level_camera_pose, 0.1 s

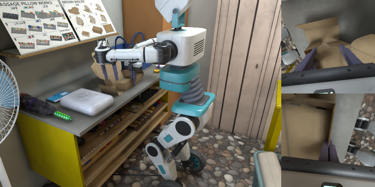R -64 599 1502, 0 100 0, 87 0 -50, 3. L -220 530 1443, 14 99 8, -85 8 52, 86. Base. Camera 624, -1 42 91, 100 2 0
R484650625500600500587500450003 L445633611514599508415508552086 B500500500

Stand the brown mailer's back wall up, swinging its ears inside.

R484651626500600500586500449000 L449637608515599507415509552086
